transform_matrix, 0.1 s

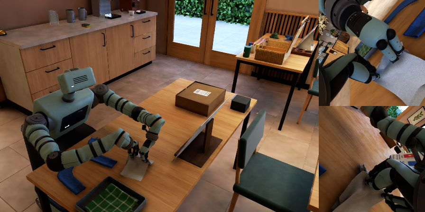R 618 6 75, 6 1 -100, -4 100 1, 0, tips 13 32 104, 18 44 103, 3 43 106. L 691 10 76, 6 0 -100, -7 100 0, 0, tips 15 -30 105, 18 -41 105, 4 -40 105. Base. Camera 1289 -777 968, -48 72 -50, 83 56 2
right matrix: -0.998 -0.036 0.058 0.618 -0.035 0.999 0.008 0.006 -0.059 0.006 -0.998 0.075; gripper: 0.000; thumb: 0.013 0.032 0.104; index: 0.018 0.044 0.103; middle: 0.003 0.043 0.106
left matrix: -0.996 -0.066 0.057 0.691 -0.066 0.998 0.003 0.010 -0.057 0.000 -0.998 0.076; gripper: 0.000; thumb: 0.015 -0.030 0.105; index: 0.018 -0.041 0.105; middle: 0.004 -0.040 0.105
base: 0.000 0.000 0.000

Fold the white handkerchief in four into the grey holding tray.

right matrix: -0.996 -0.055 0.074 0.623 -0.054 0.999 0.008 0.004 -0.074 0.004 -0.997 0.089; thumb: 0.018 0.064 0.086; index: 0.016 0.029 0.095; middle: 0.004 0.028 0.097
left matrix: -0.994 -0.078 0.072 0.696 -0.078 0.997 0.002 0.008 -0.072 -0.003 -0.997 0.089; thumb: 0.018 -0.067 0.084; index: 0.015 -0.018 0.091; middle: 0.004 -0.029 0.098
